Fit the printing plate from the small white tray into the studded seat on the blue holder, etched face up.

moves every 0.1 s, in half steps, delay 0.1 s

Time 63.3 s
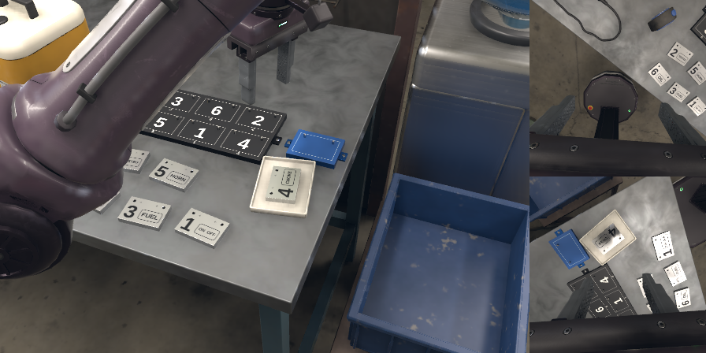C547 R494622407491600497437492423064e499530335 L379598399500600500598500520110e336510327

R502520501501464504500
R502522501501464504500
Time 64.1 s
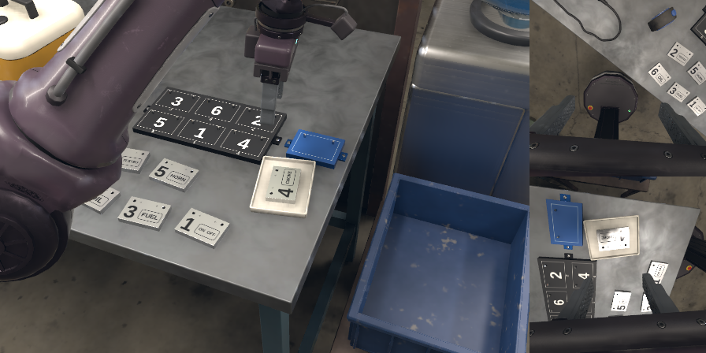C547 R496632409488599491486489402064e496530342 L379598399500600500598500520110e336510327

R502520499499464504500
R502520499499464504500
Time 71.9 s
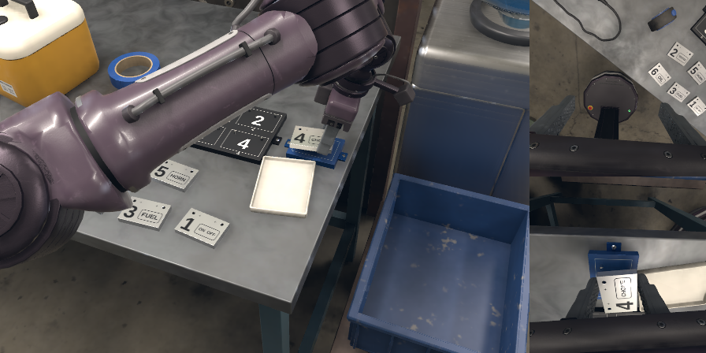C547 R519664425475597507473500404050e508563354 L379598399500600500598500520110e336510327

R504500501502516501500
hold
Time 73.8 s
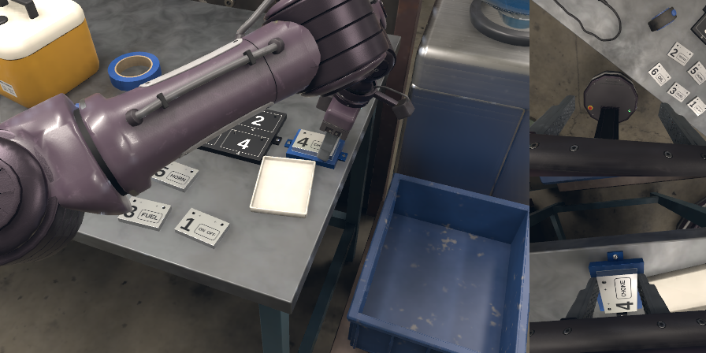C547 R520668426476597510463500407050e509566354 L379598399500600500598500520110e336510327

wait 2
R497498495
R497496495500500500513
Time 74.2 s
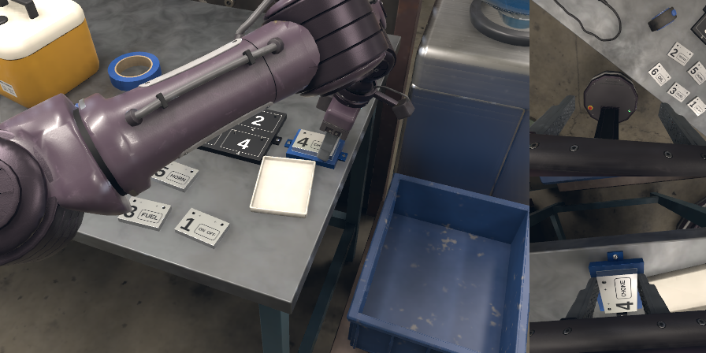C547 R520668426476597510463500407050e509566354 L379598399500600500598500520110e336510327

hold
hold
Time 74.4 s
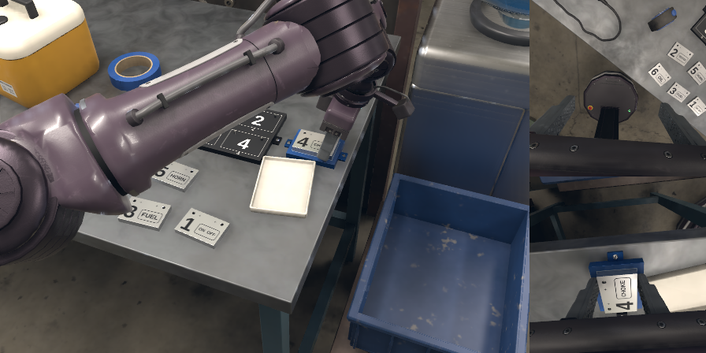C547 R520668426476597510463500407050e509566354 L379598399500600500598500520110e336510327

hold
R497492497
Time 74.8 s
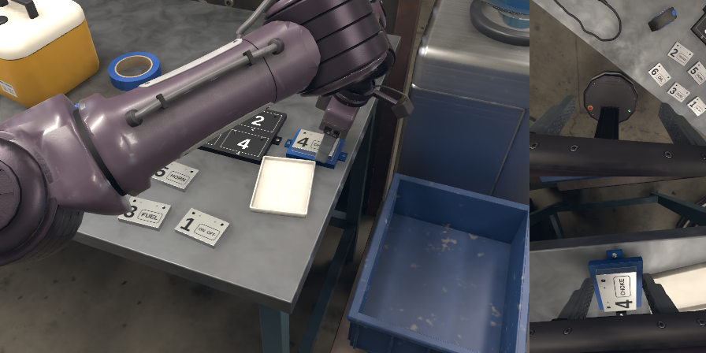C547 R520666426476597509463500407063e509565353 L379598399500600500598500520110e336510327

R502432494
R504424493
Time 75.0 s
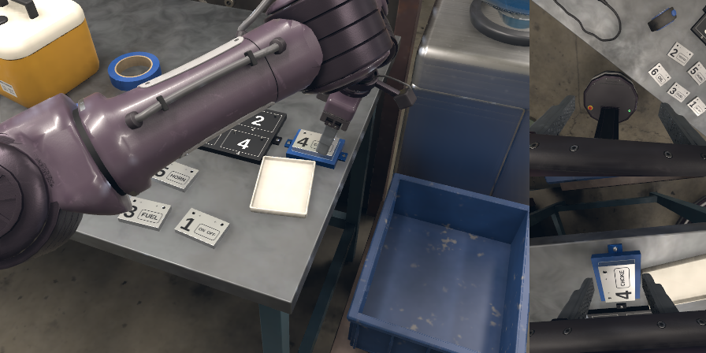C547 R520661426476597510463500407063e509564352 L379598399500600500598500520110e336510327

R504432493
R503446495
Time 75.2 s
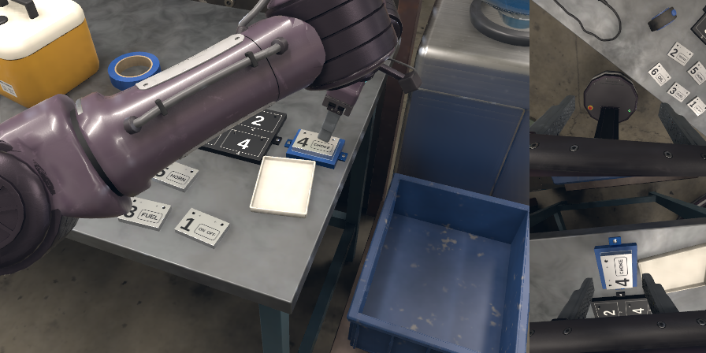C547 R521653426476597510463501407063e510562350 L379598399500600500598500520110e336510327

R501470496
R499490496
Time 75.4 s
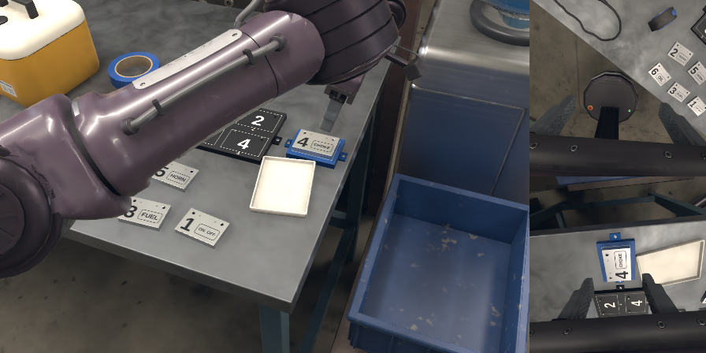C547 R521648426476597510463501407063e510559350 L379598399500600500598500520110e336510327

hold
hold
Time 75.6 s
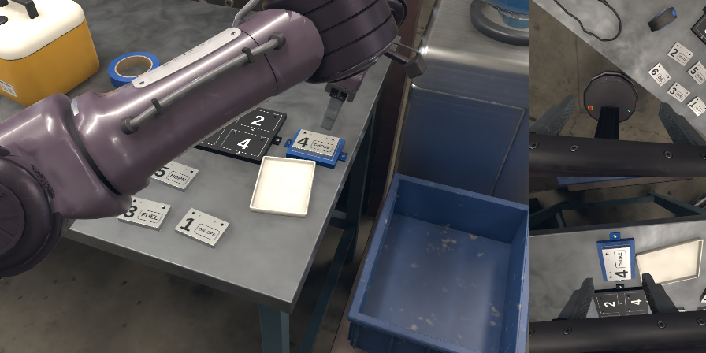C547 R521648426476597510463500407063e509559350 L379598399500600500598500520110e336510327

hold
hold
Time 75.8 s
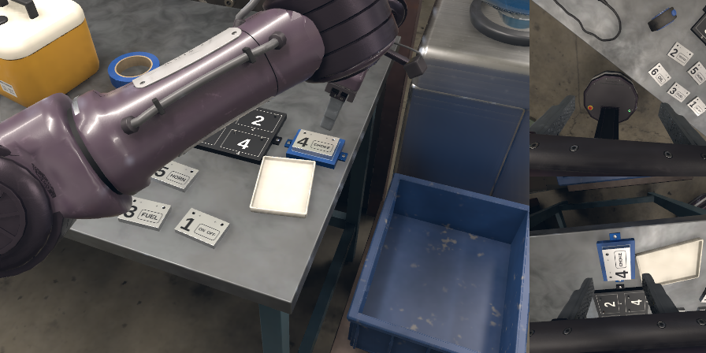C547 R521648425476597510463500407063e509559350 L379598399500600500598500520110e336510327

hold
hold
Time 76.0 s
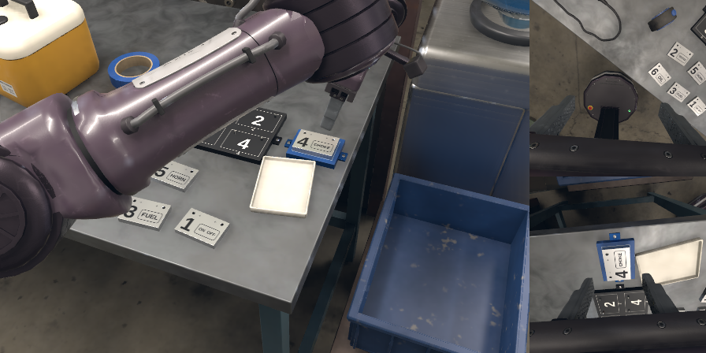C547 R521648425476597510463500407063e509559350 L379598399500600500598500520110e336510327

hold
hold
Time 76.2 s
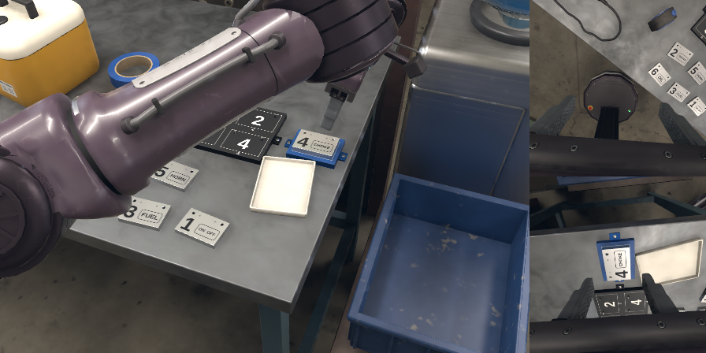C547 R521648425476597510463500407063e509559350 L379598399500600500598500520110e336510327

hold
hold
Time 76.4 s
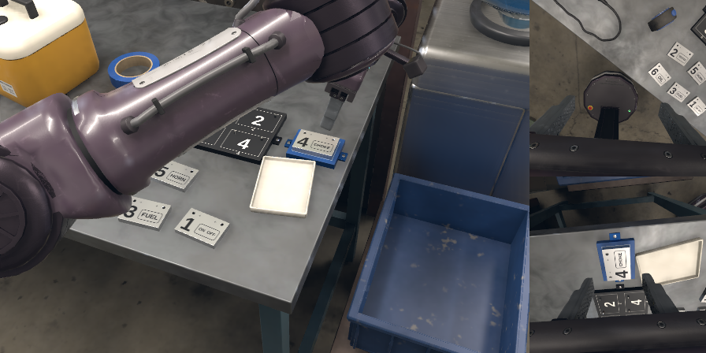C547 R521648425476597510463500407063e509559350 L379598399500600500598500520110e336510327

done
